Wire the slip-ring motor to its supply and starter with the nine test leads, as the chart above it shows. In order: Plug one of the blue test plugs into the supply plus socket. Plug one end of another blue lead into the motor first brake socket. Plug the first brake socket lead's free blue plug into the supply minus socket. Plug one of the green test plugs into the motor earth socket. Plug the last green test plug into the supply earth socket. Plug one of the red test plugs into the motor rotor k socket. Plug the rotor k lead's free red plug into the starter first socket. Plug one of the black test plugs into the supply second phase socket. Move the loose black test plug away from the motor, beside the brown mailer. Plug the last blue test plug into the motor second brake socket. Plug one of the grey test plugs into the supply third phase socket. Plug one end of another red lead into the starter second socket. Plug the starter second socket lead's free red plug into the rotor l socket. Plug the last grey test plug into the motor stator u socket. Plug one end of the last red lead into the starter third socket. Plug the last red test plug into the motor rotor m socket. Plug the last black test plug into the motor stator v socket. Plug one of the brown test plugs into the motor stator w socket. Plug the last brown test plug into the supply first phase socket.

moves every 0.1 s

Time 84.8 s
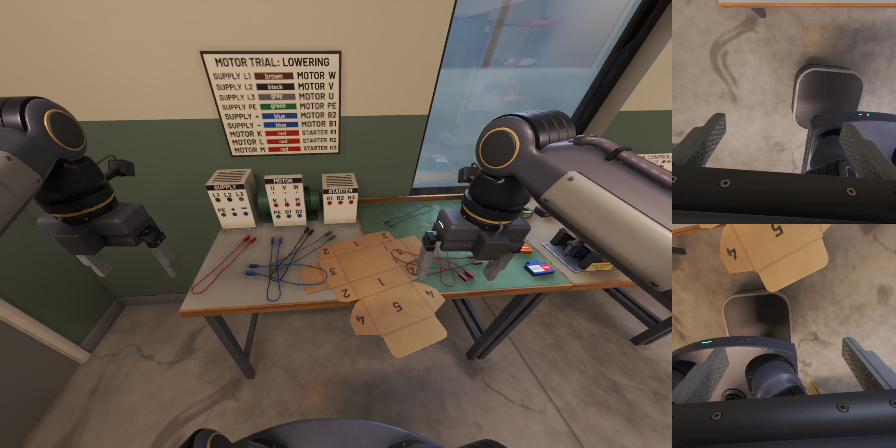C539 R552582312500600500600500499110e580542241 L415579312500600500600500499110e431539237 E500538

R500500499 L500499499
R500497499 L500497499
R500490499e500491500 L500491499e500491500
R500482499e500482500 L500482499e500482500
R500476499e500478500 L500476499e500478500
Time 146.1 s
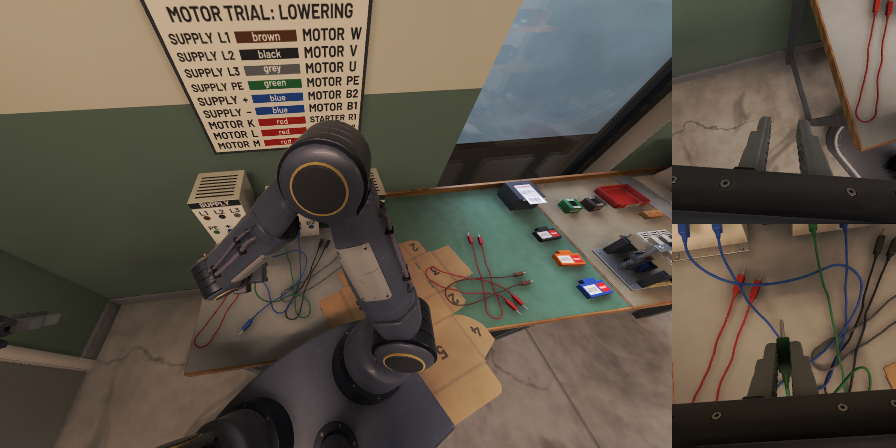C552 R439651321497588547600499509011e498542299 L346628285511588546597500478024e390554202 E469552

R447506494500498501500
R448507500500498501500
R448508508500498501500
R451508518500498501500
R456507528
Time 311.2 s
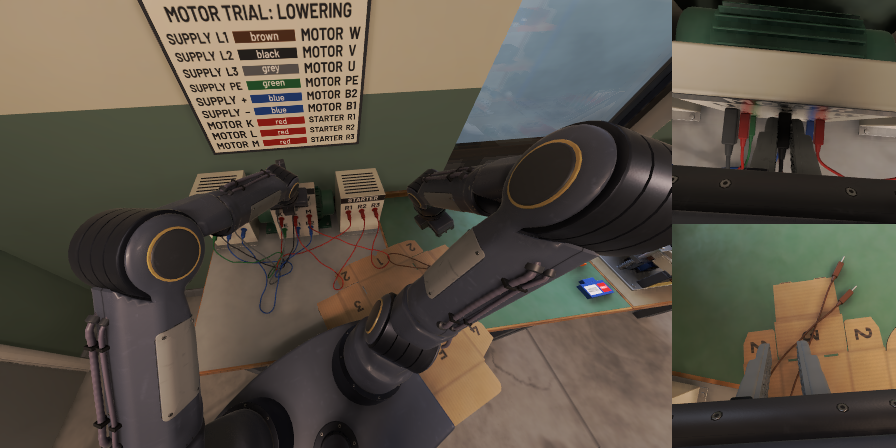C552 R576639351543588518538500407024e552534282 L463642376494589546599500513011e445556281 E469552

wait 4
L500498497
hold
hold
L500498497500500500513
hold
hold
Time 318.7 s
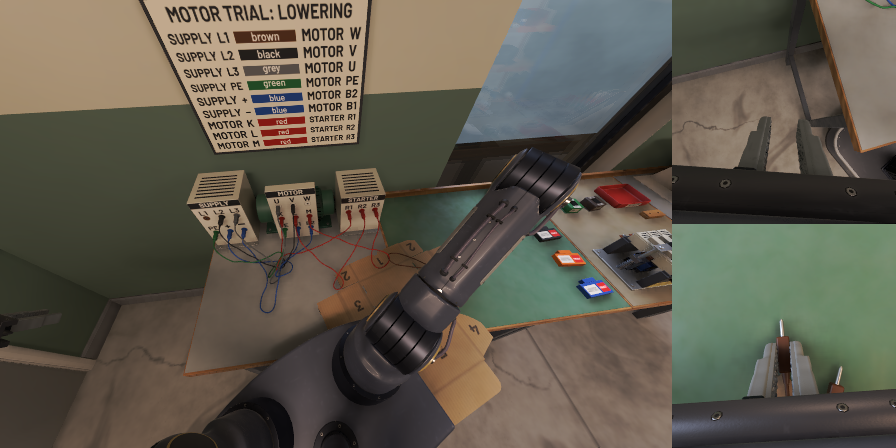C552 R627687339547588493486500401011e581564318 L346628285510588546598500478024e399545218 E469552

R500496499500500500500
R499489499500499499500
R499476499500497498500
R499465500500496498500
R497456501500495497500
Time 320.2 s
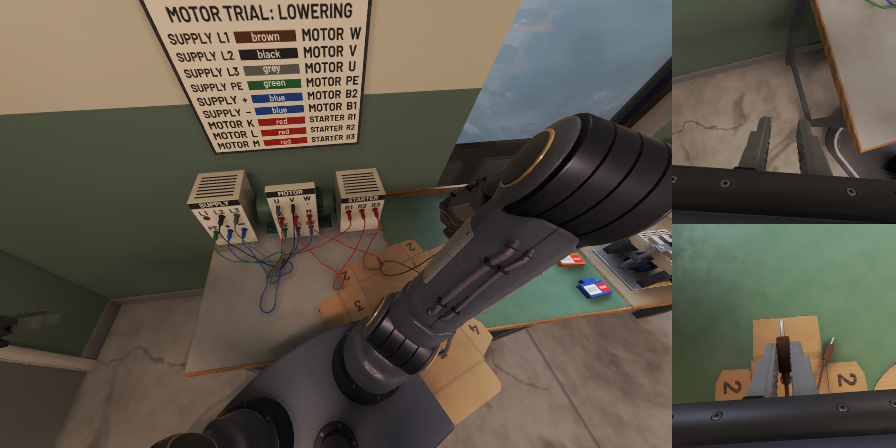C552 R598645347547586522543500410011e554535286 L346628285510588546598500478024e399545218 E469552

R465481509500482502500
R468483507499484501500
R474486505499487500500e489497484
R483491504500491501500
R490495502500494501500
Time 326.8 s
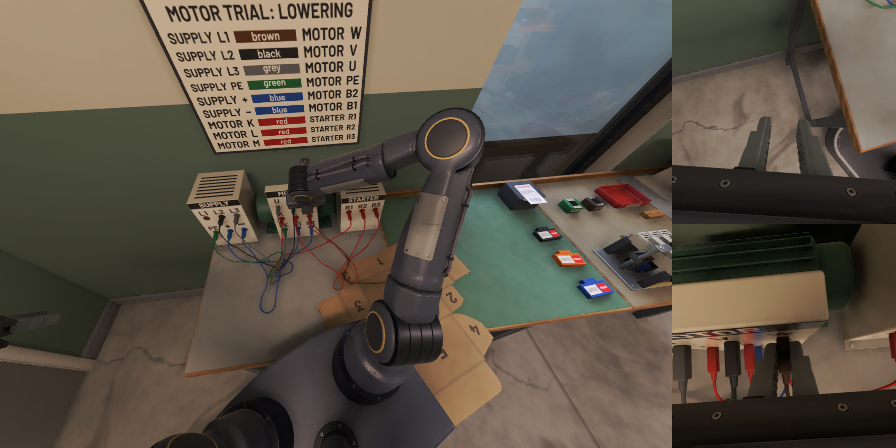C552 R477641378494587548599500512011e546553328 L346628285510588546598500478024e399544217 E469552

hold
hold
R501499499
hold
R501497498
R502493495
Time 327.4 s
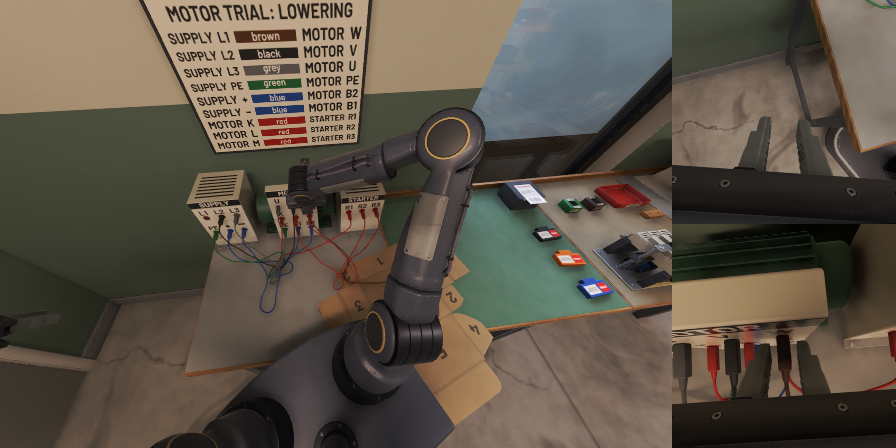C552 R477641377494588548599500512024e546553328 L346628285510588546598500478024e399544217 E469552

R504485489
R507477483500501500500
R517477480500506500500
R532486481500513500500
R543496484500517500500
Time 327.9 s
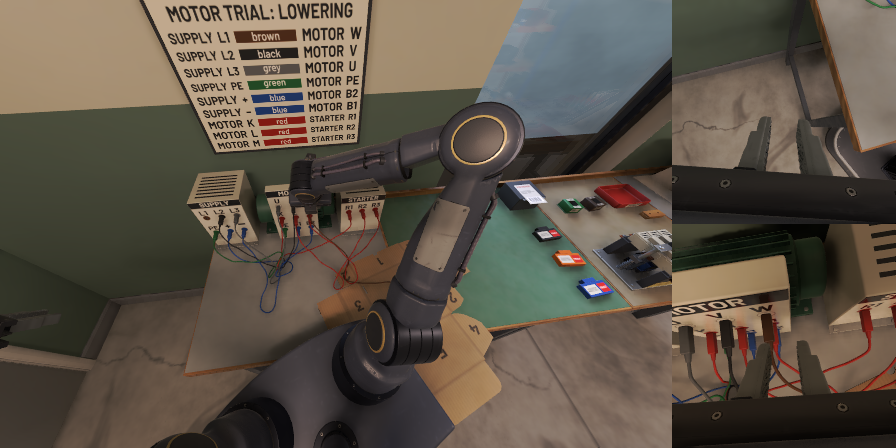C552 R484632369498587549600501503024e551545316 L346628285510588546598500478024e399544217 E469552

R546502486499518500500
R546505487499519500500
R547505487499519500500
R546504488500518499500
R546504487500519500500
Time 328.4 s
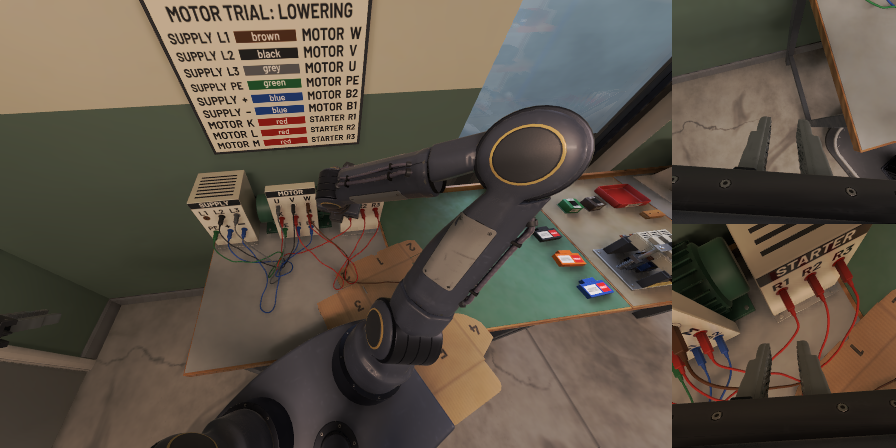C552 R508634362514588546595500470024e555539301 L346628285510588546598500478024e399545218 E469552

R546506486499519500500
R545507486499518500500
R545509486500519500500
R543512486500519500500
R543515485499518500500
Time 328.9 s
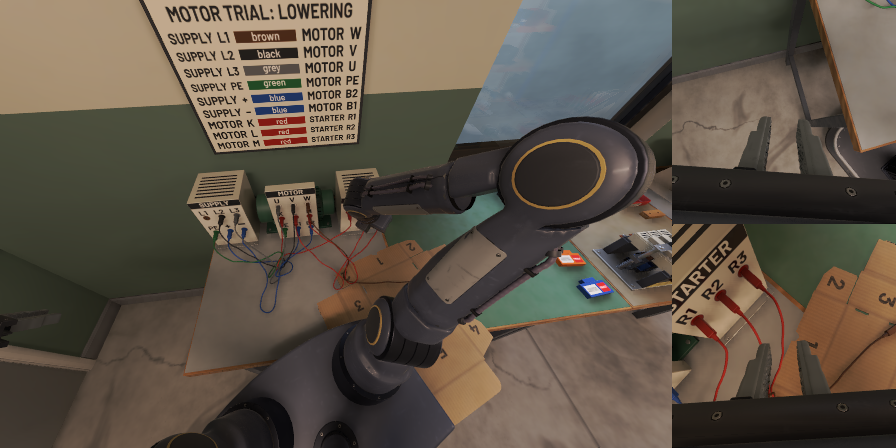C552 R532639355529588538579501438024e556536290 L346628285510588546598500478024e399545218 E469552

R543518484499518500500
R542520483500519500500
R540523483500519500500
R540526483500518500500
R539528483500518499500
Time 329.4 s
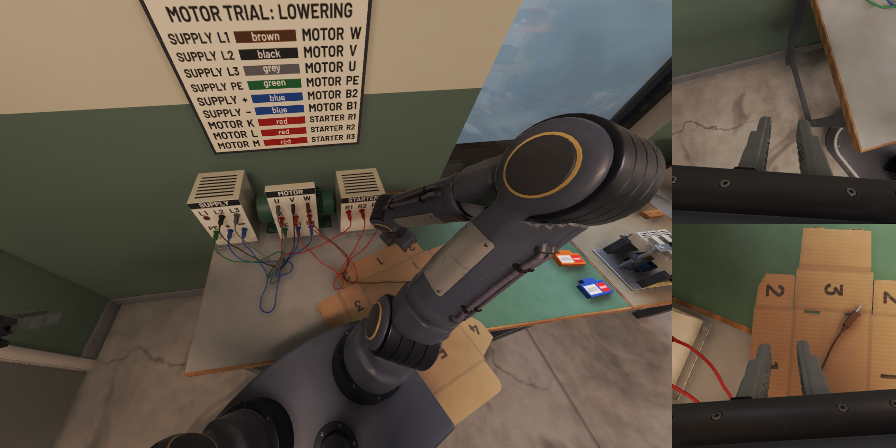C552 R554651347539589525553500415024e556537292 L346628285510588546598500478024e399545218 E469552

R539529482500518499500
R538529483500518500500e513512524
R536528483500517500500
R531525485500515500500
R524519488500511500500
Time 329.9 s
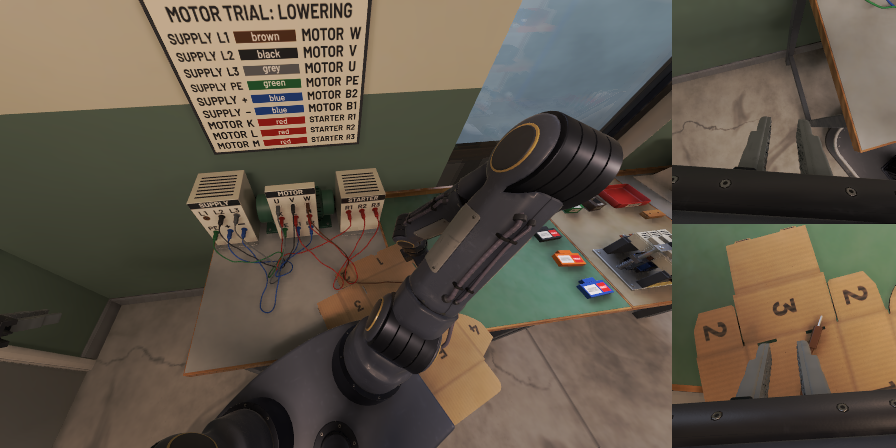C552 R573666338545588511524500403024e562543304 L346628285510588546598500478024e399545218 E469552

R516512492500508500500
R509506495
R504502497501502500500
hold
hold
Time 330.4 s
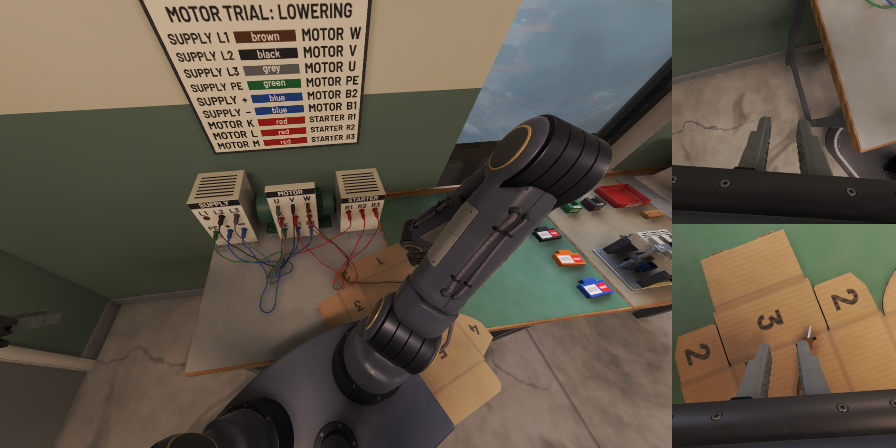C552 R577670336546588508516501401024e564545306 L346628285510588546598500478024e399545218 E469552

hold
R501502498500502500500
R501504496500504500500
R501509493500508500500
R501513490500512500500
R502516488499515500500
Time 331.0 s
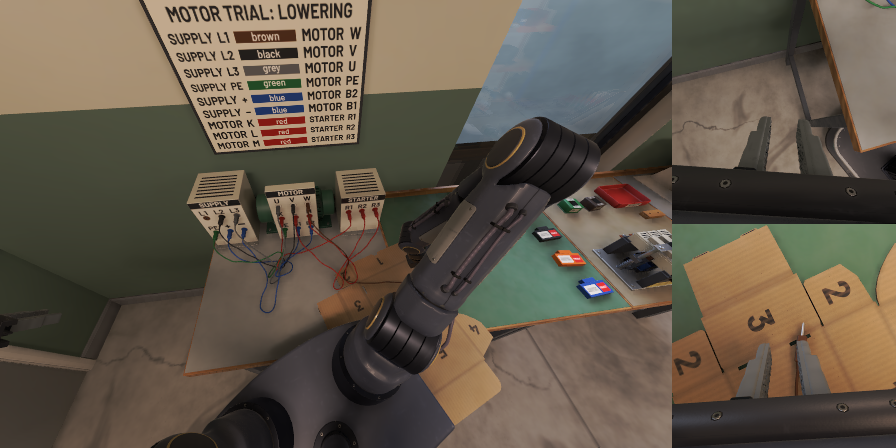C552 R578674333547588503505500400024e566548311 L346628285510588546598500478024e399545218 E469552

R502518487499516500500
R502522490500511500500
R503525493500506500500
R502521497e514521515
R501514499501501500500e514517508
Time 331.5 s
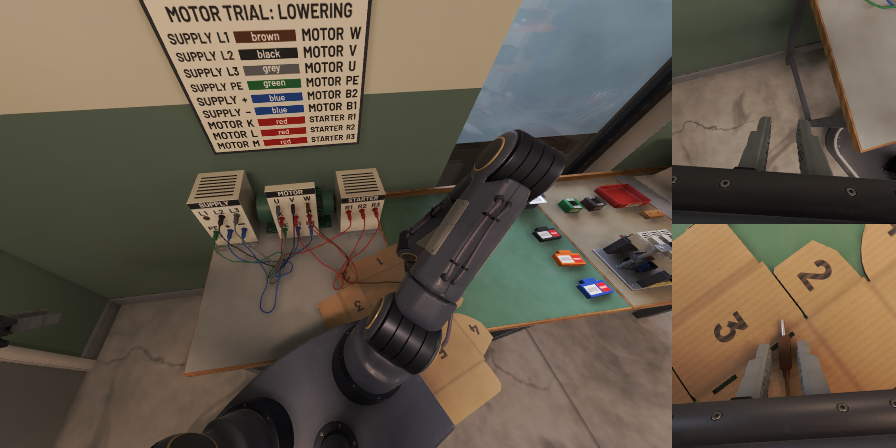C552 R578685329547588494487499401024e572559321 L346628285510588546598500478024e399545217 E469552

Re509509503
R500502500
hold
R500501500500500500476
hold
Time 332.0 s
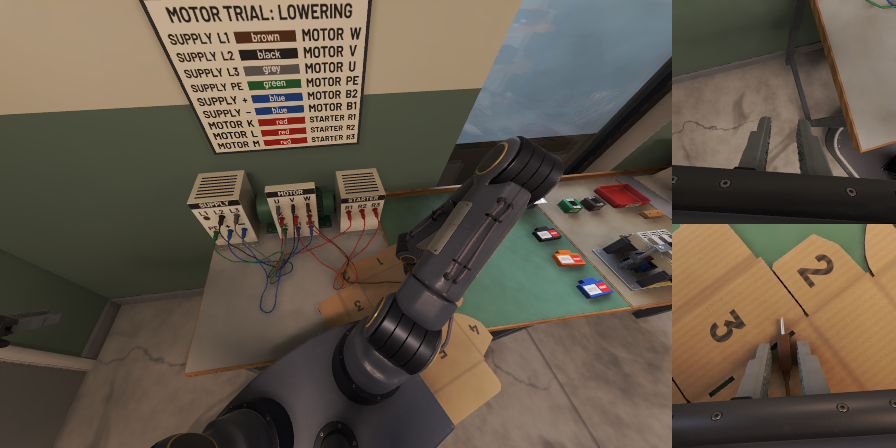C552 R579687329547588494487500401025e574561322 L346628285510588546598500478024e399545218 E469552

hold
hold
R501501499
hold
R501500499
R501495499500498500500
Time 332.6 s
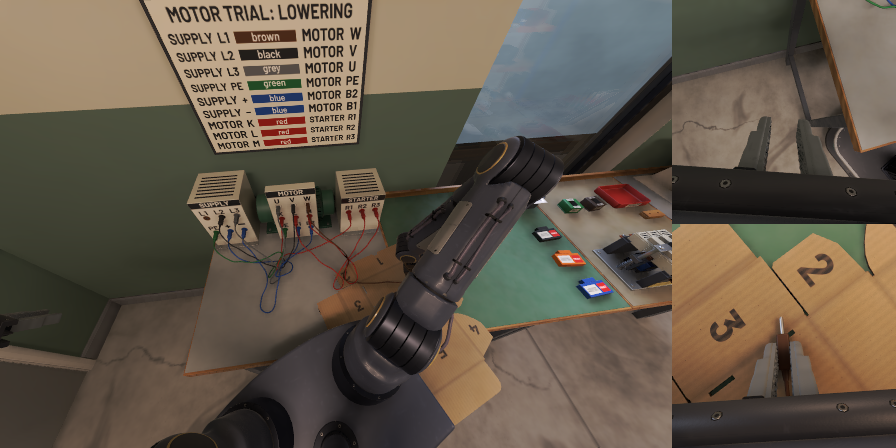C552 R578687329547588494487500401011e574561322 L346628285510588546598500478024e399545218 E469552

R501488500500496500500
R500475500500493500500
R499464501500490500500
R497455502500487500500
R495451504500485500500
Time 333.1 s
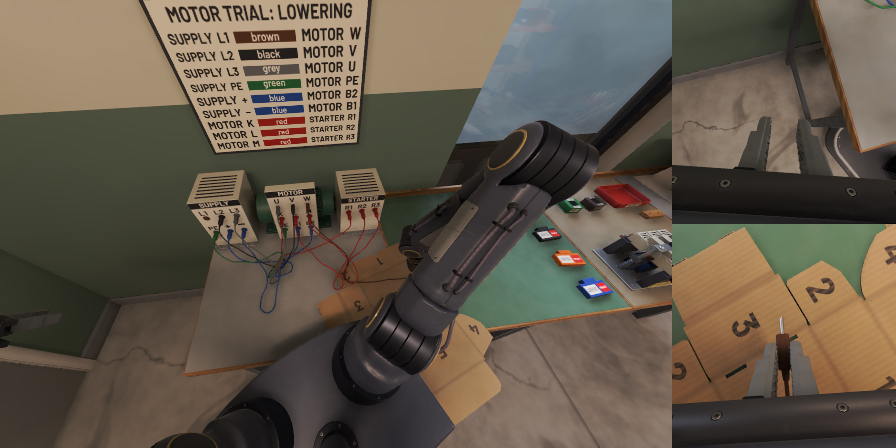C552 R578672330547588501502500400011e566547308 L346628285510588546598500478024e399545217 E469552

R492455508500483500500
R489464512499482500500
R486473516499481500500
R485478519500481500500
R484481519500481500500
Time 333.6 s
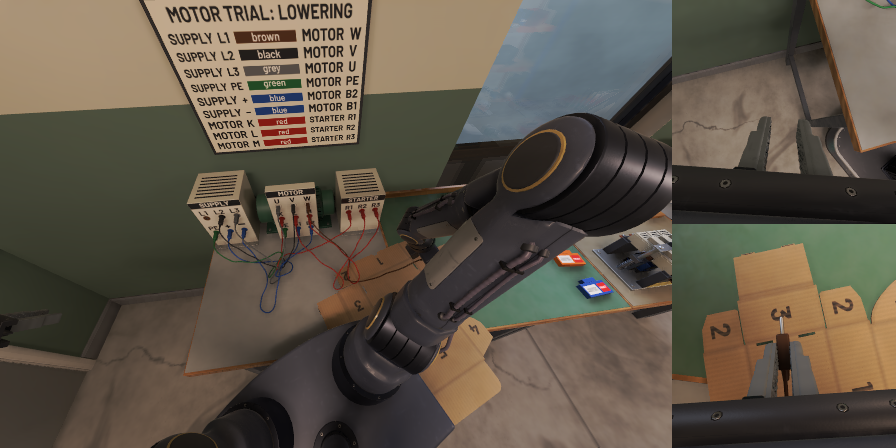C552 R571654337545588516534500406011e555536288 L346628285510588546598500478024e399545218 E469552

R483481519500481500500
R482481519500481501500
R482481519500481501500
R481481518500481500500
R479482516500481500500
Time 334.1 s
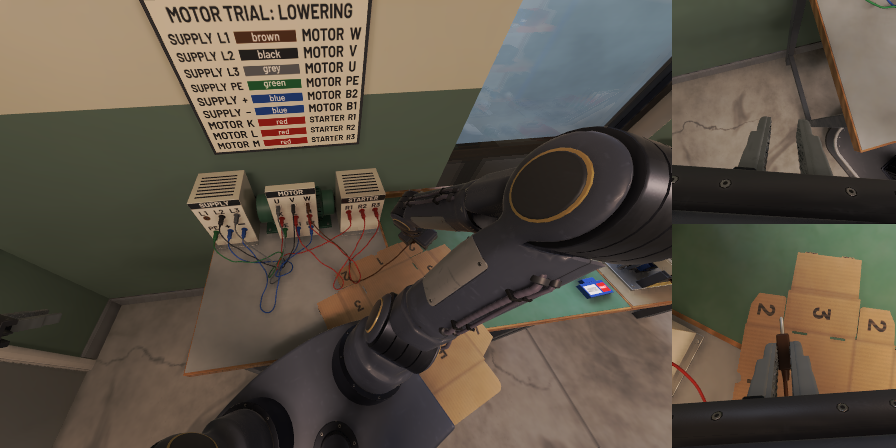C552 R562645347537588529562500421011e551534279 L346628285510588546598500478024e399545218 E469552

R475483514500481500500
R469484511500481500500
R462485508500481500500
R457487505500481501500
R453489501500482501500
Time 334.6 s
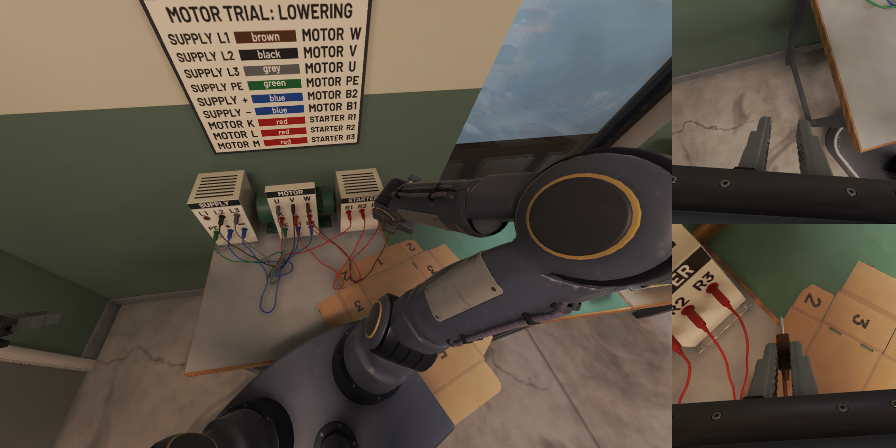C552 R543636353524588540587499451011e552534274 L346628285510588546598500478024e399545218 E469552

R448491497500483501500
R446494493500484500500
R445495492500484500500
R445496491500485501500
R446496491500486501500
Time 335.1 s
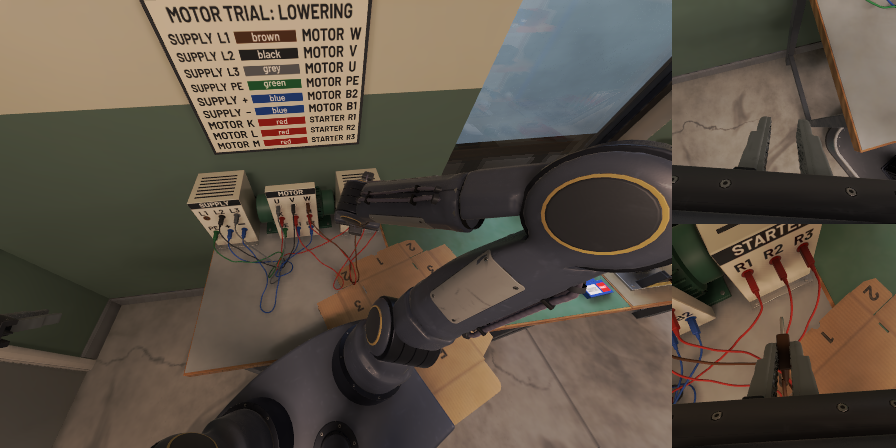C552 R514632350511588546598500478011e555535281 L346628285510588546598500478024e399545218 E469552

R447496491500487501500
R445496491500488501500
R446497491500489500500e492515557
R446498492500490500500
R446498492500492501500
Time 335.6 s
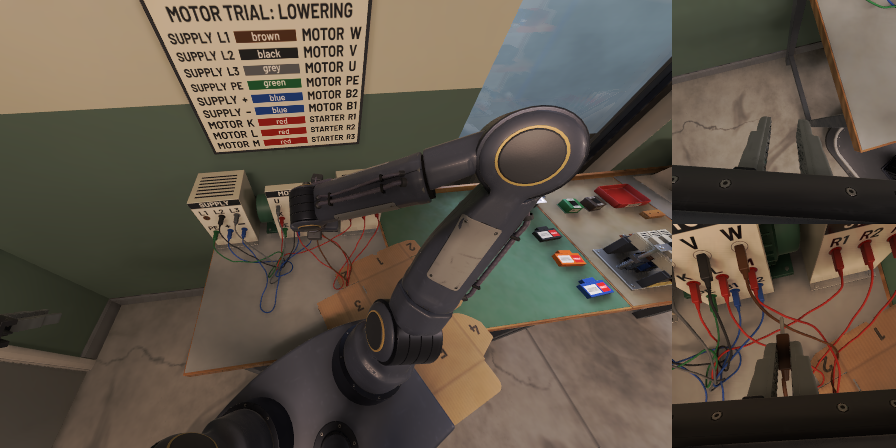C552 R488630346501588547600499498011e552541308 L346628285510588546598500478024e399545218 E469552

R446498491500493501500
R447499491500494500500
R447500492500495500500
R447501492500496501500e452518527
R448500492501497501500e451519521
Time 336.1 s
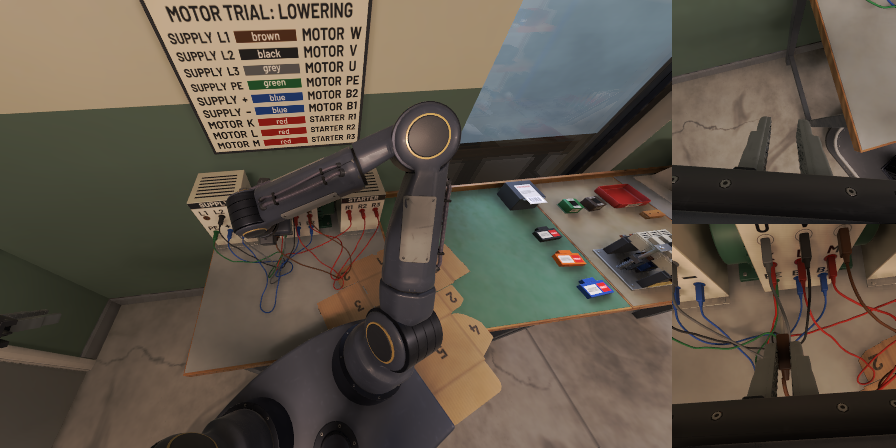C552 R455630342496589546600500510011e530550328 L346628285510588546598500478024e399544217 E469552

R453500493
R461500494500498500500
R473500496
R486500498
R495499499
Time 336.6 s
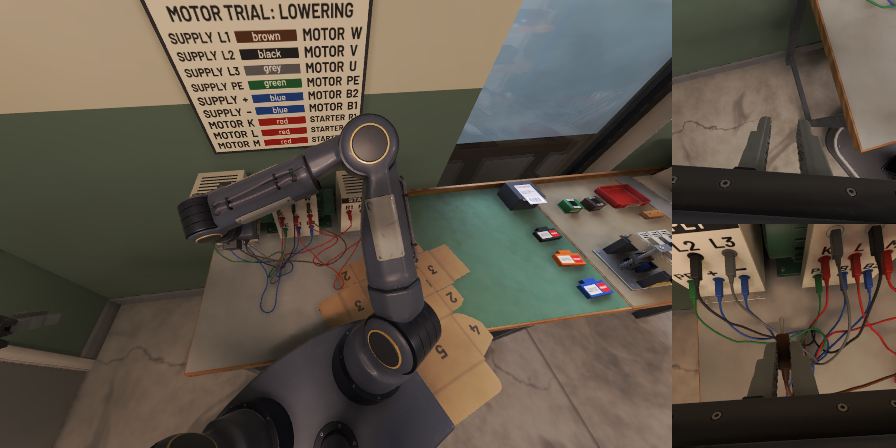C552 R437631340495588547599499512011e513556331 L346628285510588546598500478024e400544217 E469552

R498499499
hold
hold
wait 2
R502499500
R503499500
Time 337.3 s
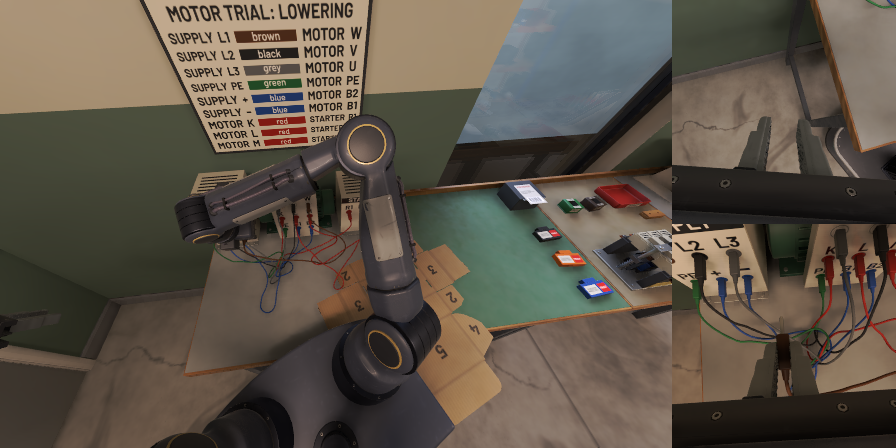C552 R436631340495588547599500512011e512557331 L346628285510588546598500478024e400544217 E469552

R503499500
hold
hold
R496500500
R489502501
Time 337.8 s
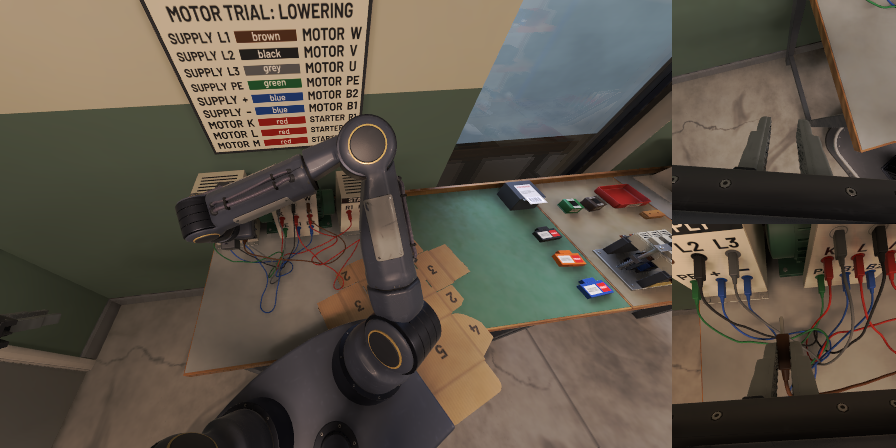C552 R436631340495588546599500512011e512557331 L346628285510588546598500478024e399544217 E469552

R479504502
R469506503e471516503
R462507504e466520502
R459508505501500501500e463521498
R458508505e463521495
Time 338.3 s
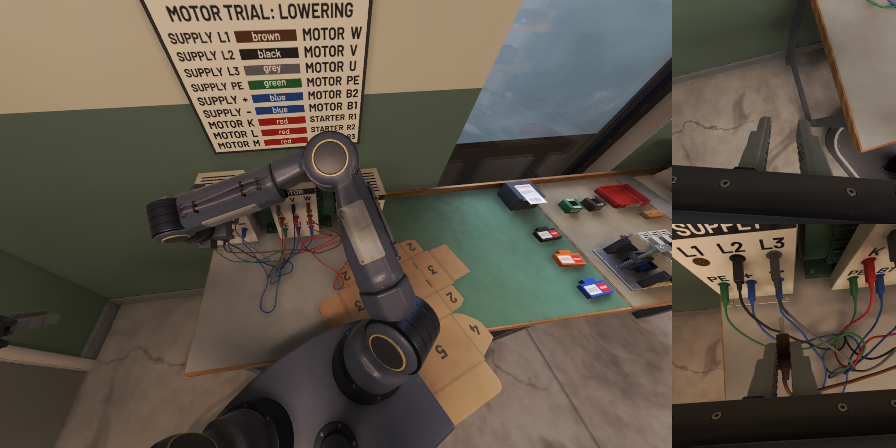C552 R419634342495588547599499512011e496565332 L346628285510588546598500478024e400544217 E469552

R457508505
R458509507
R462511509
R469515515
R476518521
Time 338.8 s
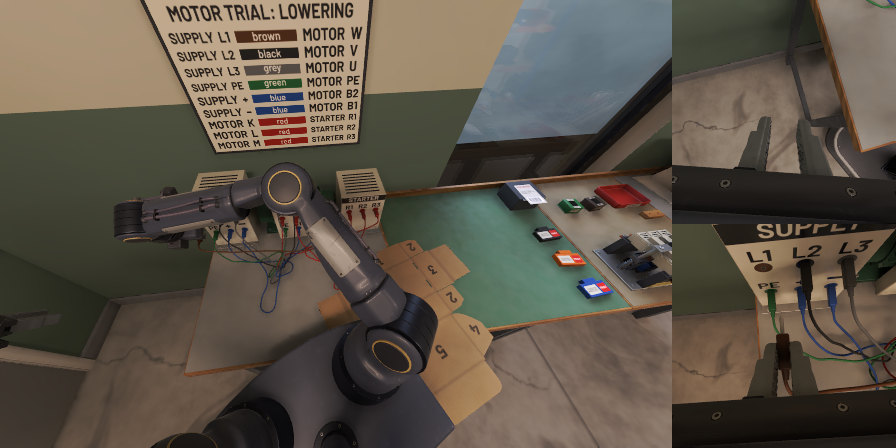C552 R397641347495588547599499512011e478577327 L346628285510588546598500478024e400544217 E469552

R486519526
R494517527
R499510523
R500503515e499510505
R501499507
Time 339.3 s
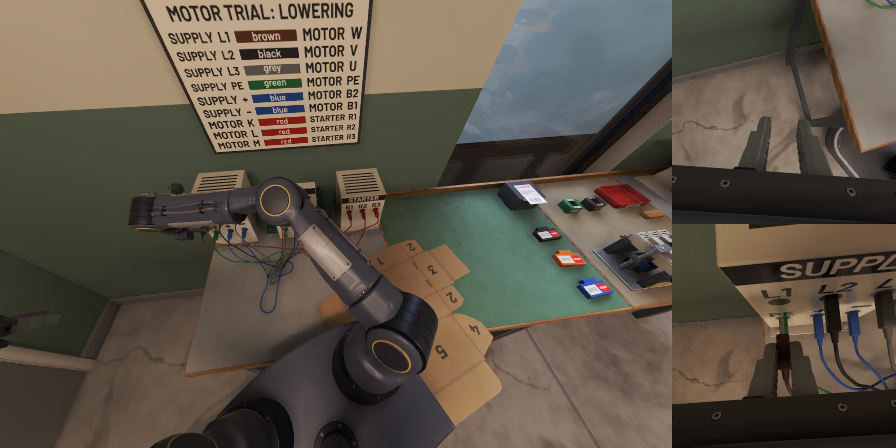C552 R393648359494588547599500512011e474586328 L346628285510588546598500478024e400544217 E469552

R501499503
hold
R501499499
hold
hold
R501499501499500500500
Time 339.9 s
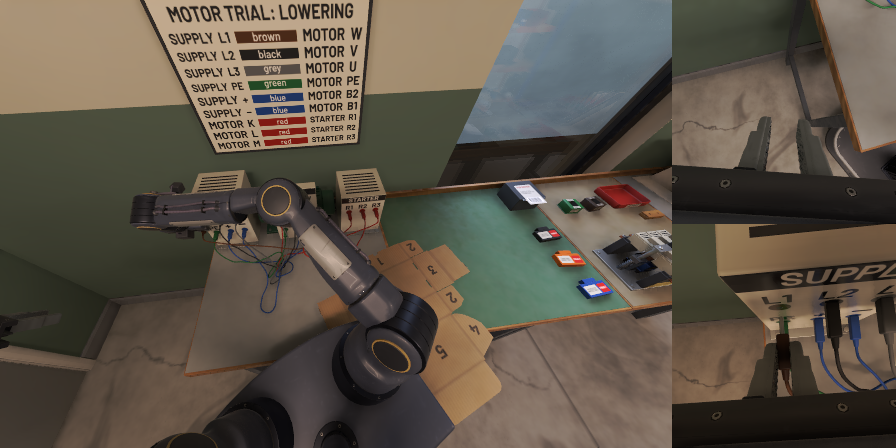C552 R392648360494588547599500512011e474586328 L346628285510588546598500478024e400544217 E469552

R501498503497500500500
R500499506
R500499508
R500499511
R500498513
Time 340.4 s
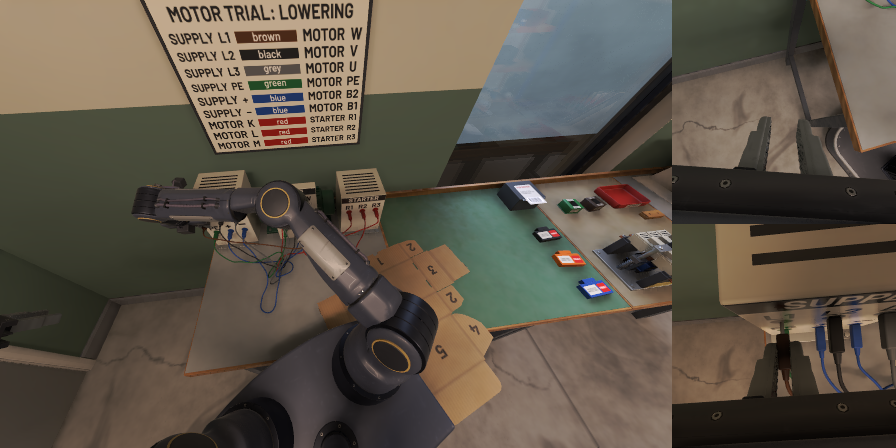C552 R392648364494590544599500513011e473588329 L346628285510588546598500478024e400544217 E469552

R500499515500500500500
R499499517
R499499518501500501500
R499500521
hold
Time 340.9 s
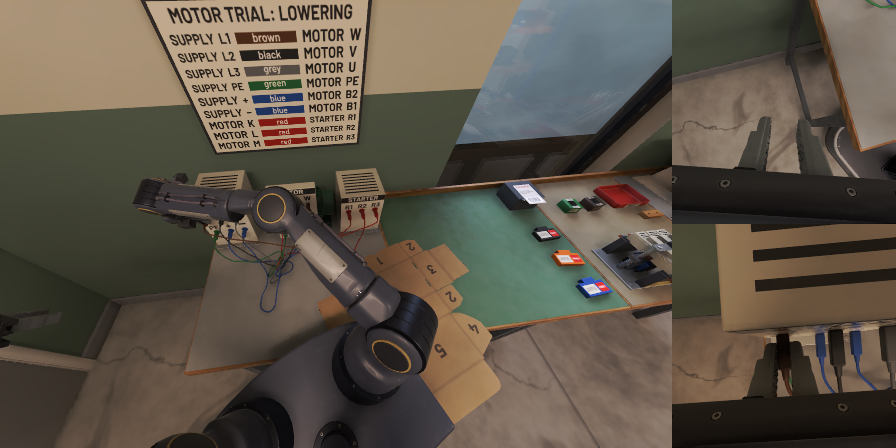C552 R391648368495591542599499513011e470591329 L346628286510588546598500478024e399545219 E469552

hold
R500500513
R501500508
R501500503
R502500500
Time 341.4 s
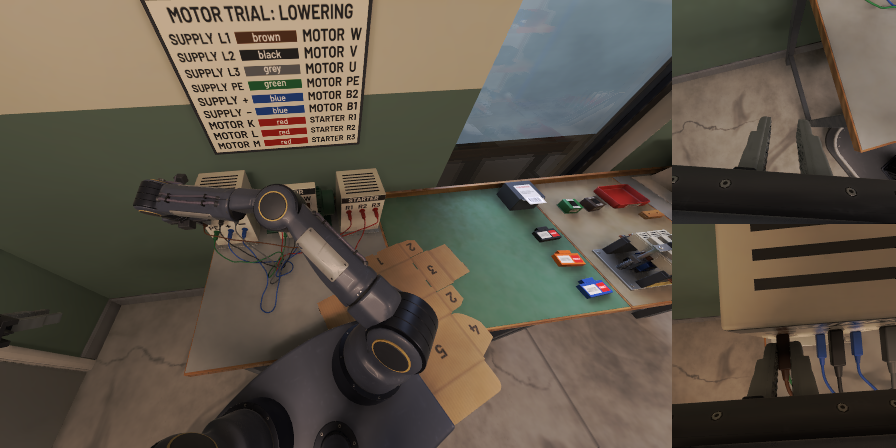C552 R391648367495590543599500513011e472590328 L346628286510588546598500478024e399545218 E469552

R502499499
hold
R502499500
hold
R502499500501500500513
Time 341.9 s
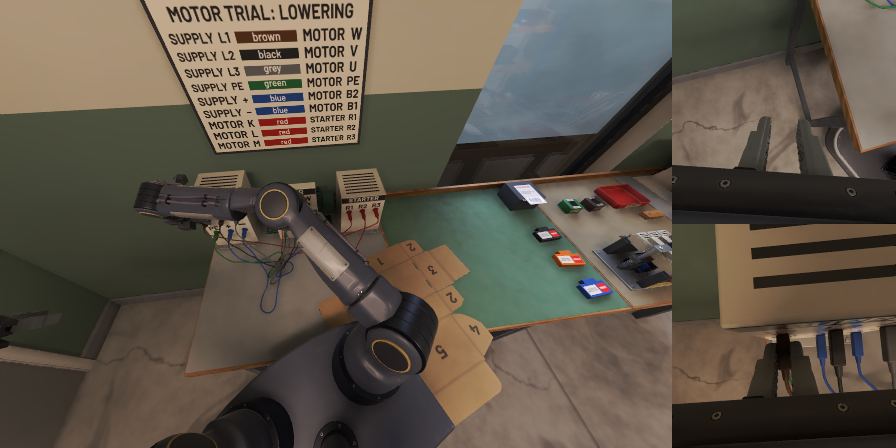C552 R391648366494590544599500513011e472589328 L346628285510588546598500478024e400544217 E469552

hold
hold
hold
R501498499
R502494496
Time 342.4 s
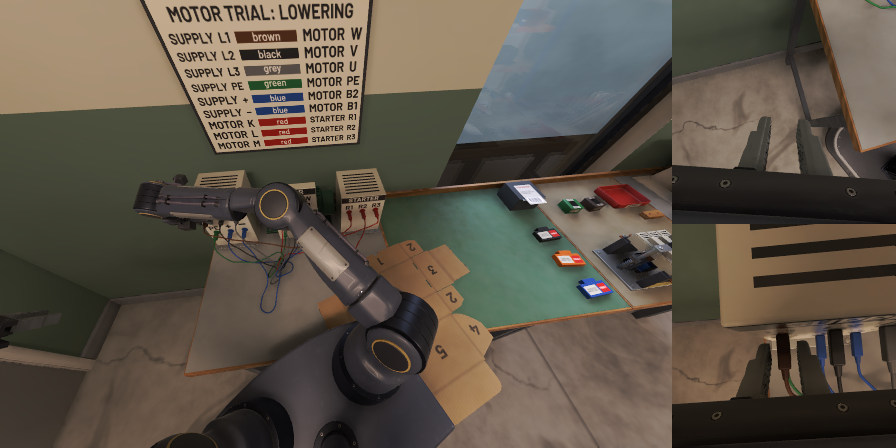C552 R391647366494590544599500513024e472589328 L346628285510588546598500478024e400544217 E469552

R503488492
R506478486
R511471481500500500536e512481500
R525470480e525474508
R540475481e538468513
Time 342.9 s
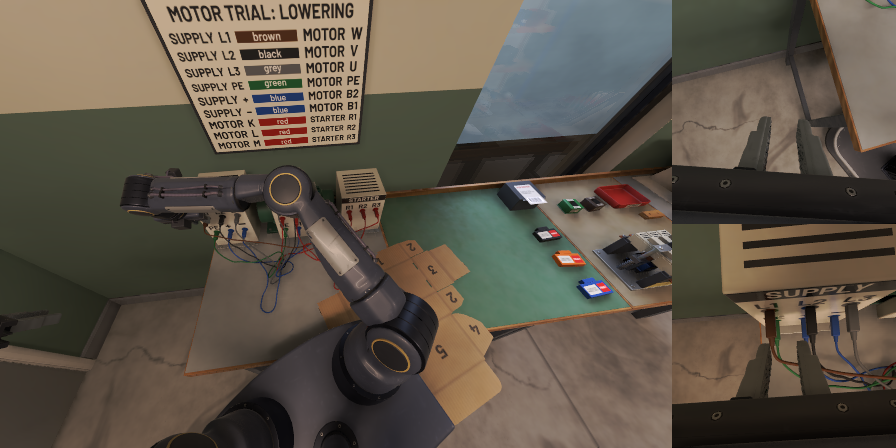C552 R399635358494589545599500513025e479580329 L346628285511588546598500478024e400544217 E469552

R550479483501500500500e545466513
R554482483e547469511
R554483484
R553484484500501500500
R555485485
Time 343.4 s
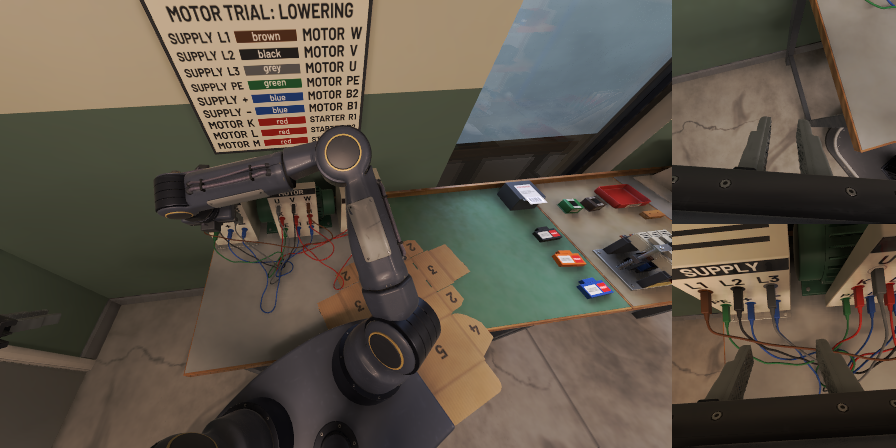C552 R426626349494588546599501513060e503562333 L346628285511588546598500478024e400544217 E469552

R556486486500502500500
R557488488500503500500e548478492
R557490490500504499500e548481488
R557492493499505499500e548481482
R557493494499506500500e549480476
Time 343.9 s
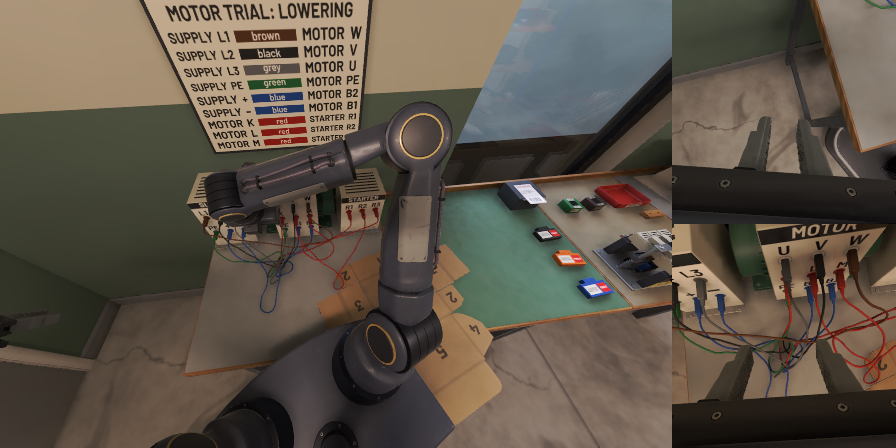C552 R455620344497588547600500507060e530550327 L346628285511588546598500478024e399545217 E469552

R558494496500507500500e548480469
R559497497500507500500e546481461
R559499499500508500500
R560500501500510499500
R559501502500511499500
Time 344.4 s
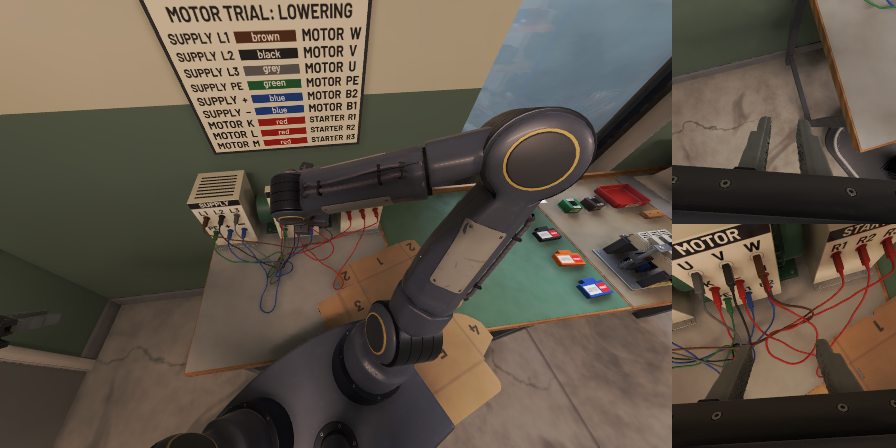C552 R486620343504588547600500491060e553539303 L346628285510588546598500478024e399545217 E469552

R559502503499511500500
R557502504499511500500
R558502504500511500500
R557503504500511500500
R558503504500511499500
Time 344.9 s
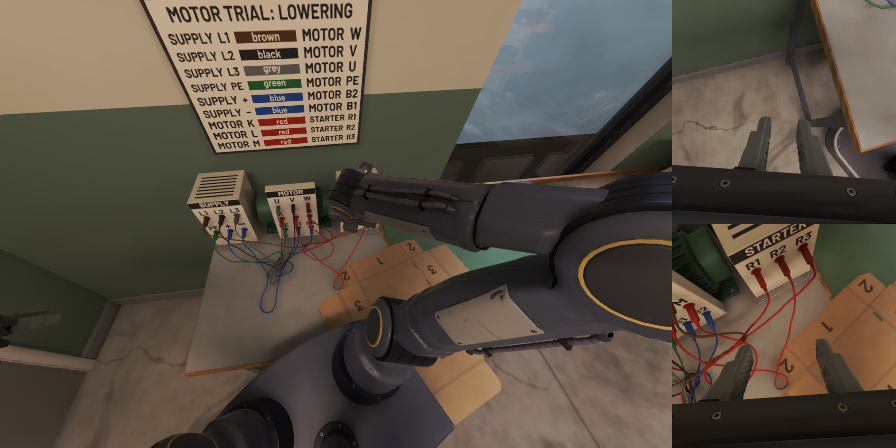C552 R516622346513588545596501471060e555535268 L346628285510588546598500478024e399545218 E469552

R558503504500511499500
R558503504500511500500
R559503504500511500500
R557503504500511499500
R558503504500511499500
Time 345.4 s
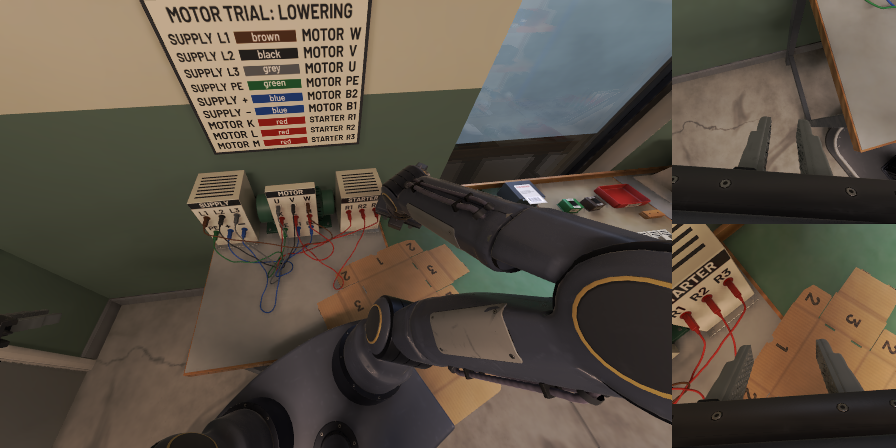C552 R547624348522588541588500453060e551535256 L346628285510588546598500478024e399545218 E469552

R558503504500511499500
R553502503500511499500
R545502503500509499500
R532502502500506500500
R520501501501504500500
